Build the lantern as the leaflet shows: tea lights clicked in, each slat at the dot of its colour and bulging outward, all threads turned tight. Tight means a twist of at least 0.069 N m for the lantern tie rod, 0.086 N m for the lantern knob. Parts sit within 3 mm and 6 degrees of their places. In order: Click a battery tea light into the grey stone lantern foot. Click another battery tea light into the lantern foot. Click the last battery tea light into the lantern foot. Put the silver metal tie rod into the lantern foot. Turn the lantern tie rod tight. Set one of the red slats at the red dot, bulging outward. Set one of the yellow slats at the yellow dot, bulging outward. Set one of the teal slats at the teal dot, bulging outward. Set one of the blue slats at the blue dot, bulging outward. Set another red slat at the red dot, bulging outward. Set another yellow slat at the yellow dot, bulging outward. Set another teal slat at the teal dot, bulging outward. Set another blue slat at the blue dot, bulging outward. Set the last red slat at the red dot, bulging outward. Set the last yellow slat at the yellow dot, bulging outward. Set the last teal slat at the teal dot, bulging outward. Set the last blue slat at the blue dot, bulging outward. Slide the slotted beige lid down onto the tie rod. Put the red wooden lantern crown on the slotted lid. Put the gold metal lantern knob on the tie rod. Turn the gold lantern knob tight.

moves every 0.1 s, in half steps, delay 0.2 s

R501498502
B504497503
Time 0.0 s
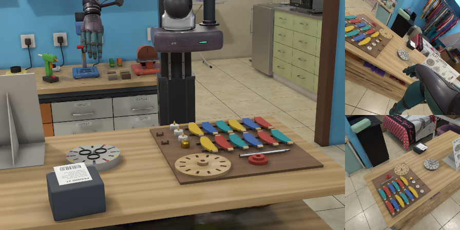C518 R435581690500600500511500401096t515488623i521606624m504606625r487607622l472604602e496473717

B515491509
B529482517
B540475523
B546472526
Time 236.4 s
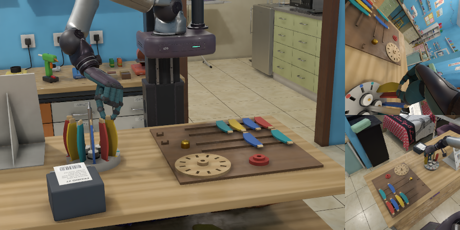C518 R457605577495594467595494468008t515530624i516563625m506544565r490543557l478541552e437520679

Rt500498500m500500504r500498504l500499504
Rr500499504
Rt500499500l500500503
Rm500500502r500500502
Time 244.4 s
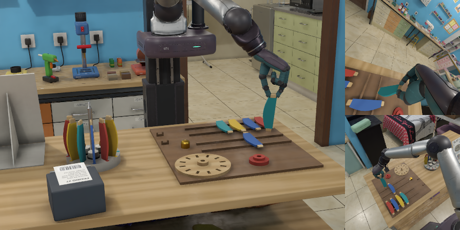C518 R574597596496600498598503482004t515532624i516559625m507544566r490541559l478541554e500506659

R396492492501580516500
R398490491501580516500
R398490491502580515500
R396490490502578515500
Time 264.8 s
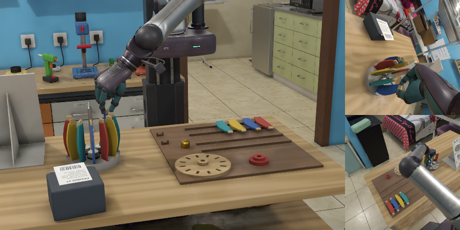C518 R454605590475593525426498433004t515532625i516559626m507544565r490542558l478541552e534518661

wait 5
Rt501506498i501494498
Rt500502499i500498499
Rt500499500i500501500
Rt500497500i500503500
Rt500495500i499505500
Rt500493500i499508500m500500502r500500502l500500502
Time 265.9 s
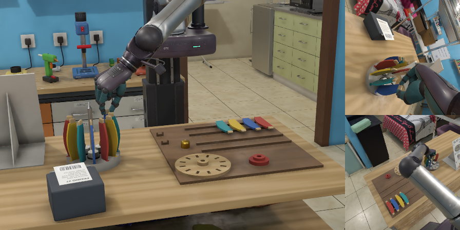C518 R454605590475593525426498433006t515531625i516560626m507544565r490542558l478541552e534518661

Rt500496500i499506500m500500504r500500504
Rt500499500r500499503l501498505
Rr500499502
Rm500500502r500500502l500500503
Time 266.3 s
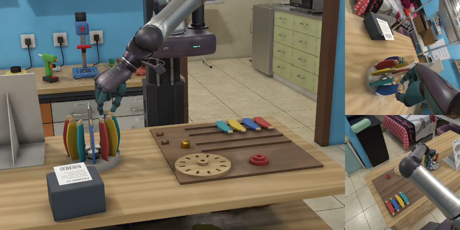C518 R454605590475593525426498433016t515525624i515568626m507544568r490542560l478541554e534518661

Ri500499500r500500502l500500502
R498496501m500500502r500500502l500500502
R501492502m499500502r500500502
R513474506500494500500m499500502r500500502
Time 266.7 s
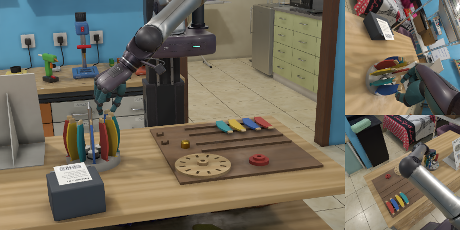C518 R454605590475593525426498433015t515526624i515568626m507544570r490541563l478539558e534518661

R532458513501484497500m500500502
R564460523500466493500m500500502r500499501
R593478536500448488500m500500502r500499501
R614500542502436485500m500500502
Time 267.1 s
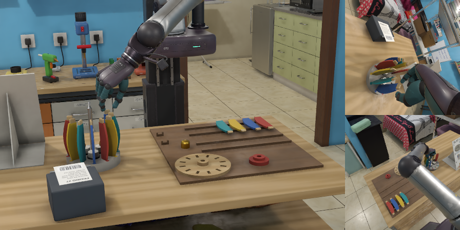C518 R458600591474594523431499428015t515526624i515568626m506544572r490541565l478539559e535511665

R622512544505432485500
R624518542508430483500
R624522542511430484500
R624522542512430485500
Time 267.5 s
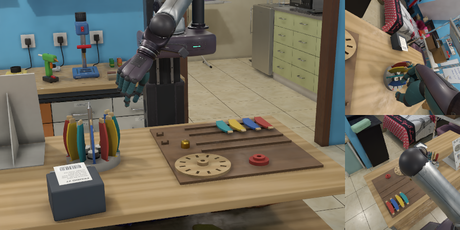C518 R474601596474595517456504410015t515526624i515567626m506543574r490540566l478539559e535498672

R624522542512430485500
R624520542513430487500
R624520542511428488500
R623520541511428488500
